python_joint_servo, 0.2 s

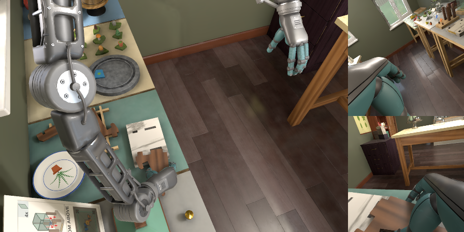R joints 22 47 -79 37 -21 66 89, 281 -376 25, -45 50 -74, 74 67 0, 36, tips 15 11 125, 16 82 126, 6 44 69, -10 40 61. L joints 19 15 -34 99 32 -65 -6, 516 19 268, 0 -10 -100, -72 69 -7, 96, tips 15 12 123, 21 -106 124, 4 -106 125, -13 -107 122. Torso joints 751. Base. Camera 481 -668 837, -25 51 -82, 90 43 -1
right.servo_j([0.390, 0.813, -1.385, 0.652, -0.365, 1.145, 1.558])
right.gripper.move(0.036)
right.move_thumb(0.015, 0.011, 0.125)
right.move_index(0.016, 0.082, 0.126)
right.move_middle(0.006, 0.044, 0.069)
right.move_ring(-0.010, 0.040, 0.061)
left.servo_j([0.324, 0.270, -0.601, 1.723, 0.558, -1.129, -0.108])
left.gripper.move(0.096)
left.move_thumb(0.015, 0.012, 0.123)
left.move_index(0.021, -0.106, 0.124)
left.move_middle(0.004, -0.106, 0.125)
left.move_ring(-0.013, -0.107, 0.122)
torso.move(0.751)
base.move(0.000, 0.000, 0.000)

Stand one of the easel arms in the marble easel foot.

right.servo_j([0.390, 0.816, -1.385, 0.657, -0.365, 1.143, 1.559])
right.gripper.move(0.022)
right.move_thumb(0.016, 0.029, 0.122)
right.move_index(0.017, 0.063, 0.123)
right.move_middle(0.006, 0.044, 0.066)
right.move_ring(-0.010, 0.041, 0.058)
